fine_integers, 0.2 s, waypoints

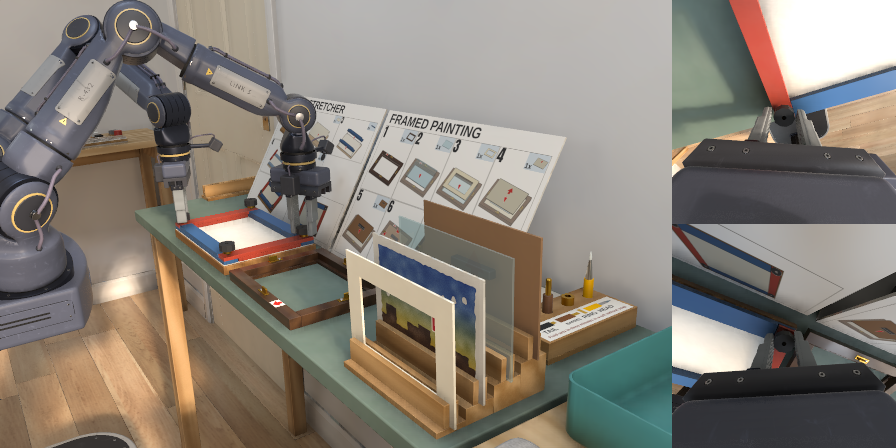R 553 -276 53, 0 0 -100, 46 -89 0, 28. L 391 -26 55, 0 0 -100, -39 -92 0, 35. Base. Camera -1 -1338 440, 48 82 -31, 85 -52 -5
55265,-27579,5298,-30472,-7474,-56,2841,39140,-2590,5506,-30770,6277,-4,3486,0,0,0

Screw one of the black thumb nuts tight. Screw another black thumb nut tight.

55273,-27663,5411,-30815,-6230,-108,4341,39089,-2560,5528,-30511,7451,12,3979,-26,-24,1
